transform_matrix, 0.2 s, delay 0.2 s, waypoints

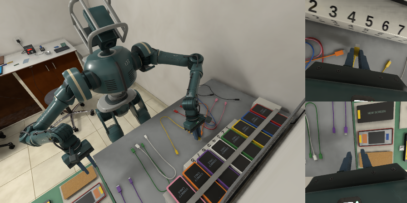R 381 -345 127, 34 6 -94, 15 -99 0, 28. L 547 179 44, 34 1 -94, 1 -100 -1, 15. Base. Camera 834 -258 766, -63 40 -66, 61 79 -10
right matrix: 0.929 0.153 0.336 0.381 0.142 -0.988 0.056 -0.345 0.341 -0.005 -0.940 0.127; gripper: 0.028
left matrix: 0.940 0.007 0.340 0.547 0.004 -1.000 0.009 0.179 0.340 -0.007 -0.940 0.044; gripper: 0.015
base: 0.000 0.000 0.000

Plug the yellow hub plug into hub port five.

right matrix: 0.929 0.153 0.336 0.381 0.142 -0.988 0.056 -0.345 0.341 -0.004 -0.940 0.127
left matrix: 0.940 0.006 0.342 0.557 0.004 -1.000 0.008 0.174 0.342 -0.007 -0.940 0.042; gripper: 0.000
